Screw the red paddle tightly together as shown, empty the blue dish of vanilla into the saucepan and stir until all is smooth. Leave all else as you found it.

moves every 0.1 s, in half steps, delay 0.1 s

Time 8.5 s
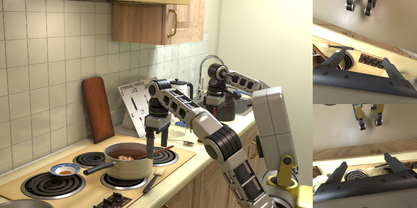C515 R560607585500600500460500408110e620582610 L505615537500600500461500408110e549587487

hold
R500498500 L500498500
R500490500e500490500 L500490500e500490500
R500480500e500478500 L500480500e500478500
R500470500e500468500 L500470500e500468500
R500462500e500462500 L500462500e500462500
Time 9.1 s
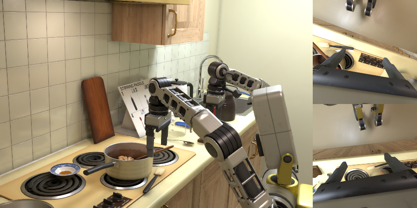C515 R559604585500600500460500408110e620578610 L505612537500600500460500408110e549583487

R500454500e498458499 L500454500e499458502
R500448500e497456497 L500448500e500458506
R500450500e497458497 L500450500e500460506
R500458500e500460500 L500458500e499460502
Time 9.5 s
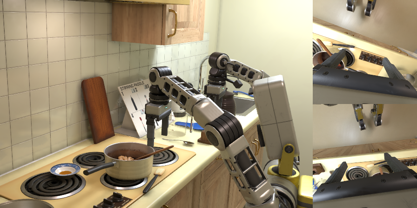C515 R559594585500600500460500408110e620569609 L505601537500600500460500408110e549574488

R500462500e502460501 L500462500e499460497
R500460500e500458500 L500460500e498458499
R501458498e500458500 L500458500e500458500
R500460500e500458500 L500460500e500458500
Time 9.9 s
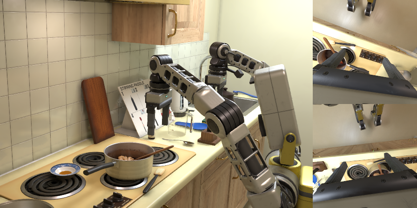C515 R560585585500600500460500408110e620560610 L505593537500600500460500408110e549565488

R500460500e500458500 L500458500e500458500
R500456500e500458500 L500456500e500458500
R500458500e500458500 L500458500e500458500
R500458500e500458500 L500460500e500458500
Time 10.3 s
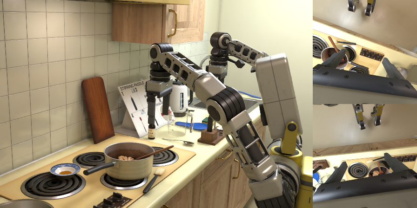C515 R560575585500600500460500408110e620551609 L505583537500600500460500408110e549556488

R500458500e500458500 L500458500e500458500
R500460500e499458502 L500460500e501458498
R500458500e500458500 L500458500e500458500
R500458500e500458500 L500458500e500458500
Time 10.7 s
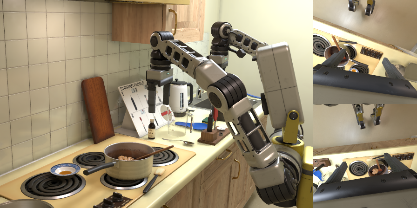C515 R560567585500600500460500408110e620542610 L505575537500600500460500408110e549547488

R500460500e500458500 L500460500e500458500
R500462500e500458500 L500462500e500458500
R500458500e500458500 L500458500e500458500
R500456500e500458500 L500456500e500458500
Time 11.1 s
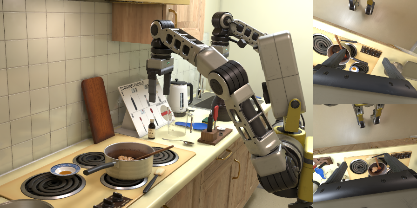C515 R560558585500600500460500408110e620533610 L505566537500600500460500408110e549538488

R500458500e500458500 L500458500e500458500
R500466500e501460503 L500466500e500458496
R500474500e504462506 L500474500e500460494
R500484500e503474503 L500482500e500474496
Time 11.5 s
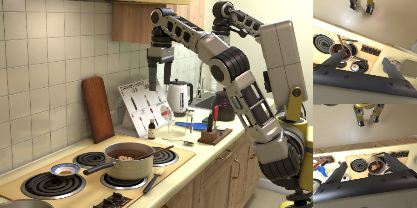C515 R560549585500600500460500408110e620524610 L505557537500600500461500408110e549529487

R500492500
hold
hold
hold
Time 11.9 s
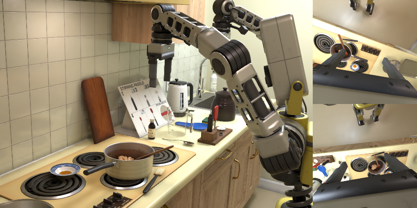C515 R559548585500600500460500408110e620523610 L505556537500600500461500408110e549528487

L516500493
L534500485e505494459
L560498474e504496435
L573498468e504500424
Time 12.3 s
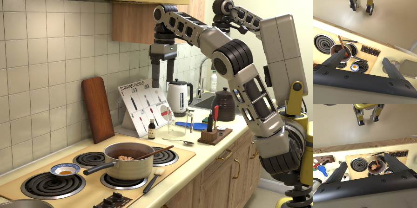C515 R559548585500600500460500408110e620523610 L510556535500600500460500408110e550527479

L565498472e501504438
L544498481e496506460
L521500491e495504481
hold
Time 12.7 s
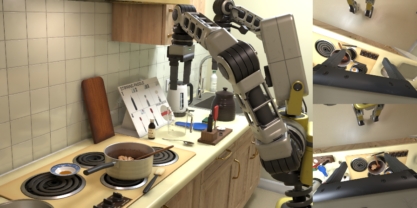C515 R560548585500600500460500408110e620523610 L522556530499600500460500408110e550528469

L500500500
hold
hold
B500500497
L500500500 B500500491
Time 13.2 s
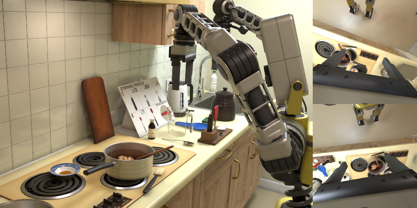C515 R560548585500600500460500408110e621523610 L522556530500600500460500408110e549528469

B500500483
B501500476
B501500470
L499500502 B501500464
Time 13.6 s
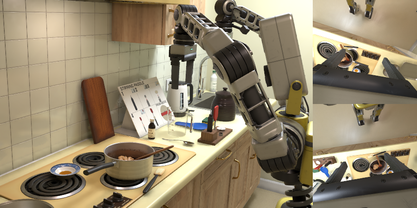C515 R563548589500600500455500411110e626523610 L522556536500600500455500411110e545528474

R502500501 B501500458
B501500452
B501500446
B501500441
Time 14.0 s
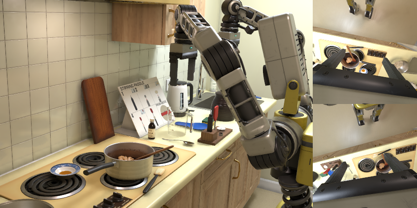C515 R571548596500600500444500417110e638523609 L524556549500600500444500417110e538528485

L502500501 B501500436
B501500432
B501500428
B501500424
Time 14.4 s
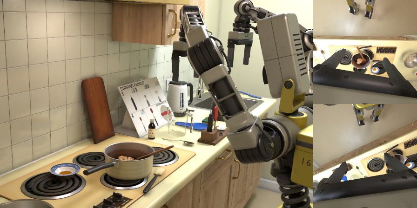C515 R586548605500600500429500430110e654523604 L530556568500600500429500430110e532528503

R502500501 B502500421
B502500419
L499500502 B502500417
B501499416
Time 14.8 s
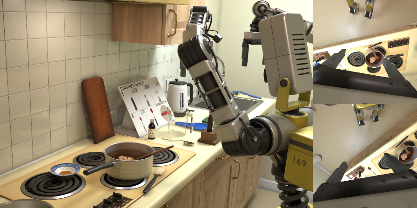C515 R605548611500600500414500449110e671523594 L542556588500600500414500449110e528528526

B501499415
B502500415
B502500415
B502500417
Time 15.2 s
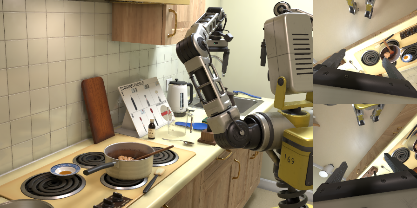C515 R627548612500600500404500472110e686523579 L560556607500600500404500472110e531528550

B501500418
B501500420
B501500422
B502500425
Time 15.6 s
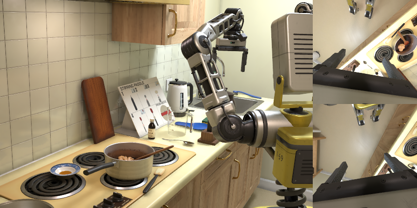C515 R647548609500600500400500497110e697523562 L581556619500600500400500497110e538528571

B502500429
B502500433
B501500437
B501500442
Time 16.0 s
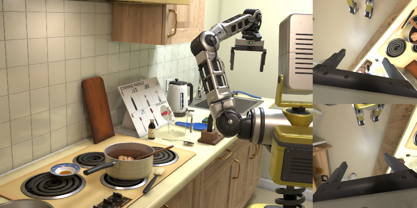C515 R663548602500600500402500518110e702523546 L601556626500600500402500518110e549528587

B501500448
R499500502 L498500499 B501500454
B501500459
B500500465
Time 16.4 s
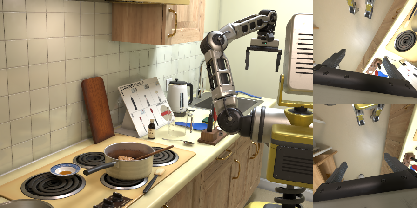C515 R674548595500600500405500532110e703523535 L616556628500600500405500532110e558528597

R498500499 B500500472
B500500479
B501500486
R499500502 L497500501 B501500492
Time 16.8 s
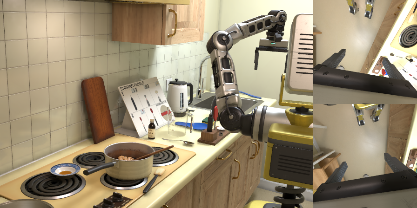C515 R679548590500600500408500540110e704523529 L624556628500600500408500540110e562528601

R499500502 B501500499
B501500507
B503500515
B506500522
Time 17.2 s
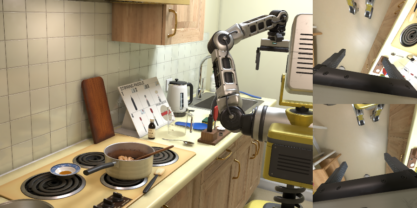C515 R679548591500600500408500539110e704523531 L623556628500600500408500539110e561528601

B508500529
B510500536
R497500501 B512500543
L498500499 B513501550
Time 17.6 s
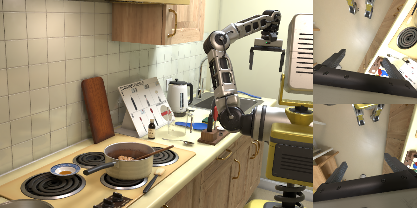C515 R674548600500600500405500530110e705523544 L615556632500600500405500530110e556528598

B515501556
L497500501 B516501561
B518501566
B519501571
